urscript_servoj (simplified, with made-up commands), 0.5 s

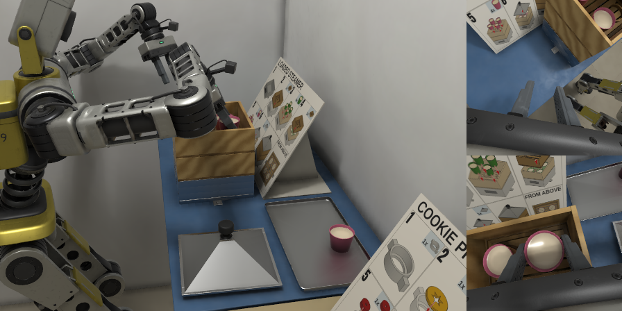R joints 103 34 -89 113 -108 94 89, 481 -118 196, 51 -12 -85, -22 -98 0, 55. L joints 68 60 -38 115 -81 95 -9, 418 209 228, 23 -43 -87, -89 -46 -1, 34. Torso joints 387. Base. Camera 41 -1217 703, 34 83 -45, 93 -38 0
right: servoj([1.8043, 0.5951, -1.5519, 1.9653, -1.8905, 1.6402, 1.5607])
right: rq_move(127)
left: servoj([1.1943, 1.0387, -0.6656, 2.0033, -1.4153, 1.6620, -0.1596])
left: rq_move(177)
set_torso([0.387])
set_base([0.000, 0.000, 0.0000])

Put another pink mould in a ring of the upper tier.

right: servoj([1.7755, 0.6048, -1.5697, 1.9876, -1.9239, 1.6222, 1.5798])
right: rq_move(134)
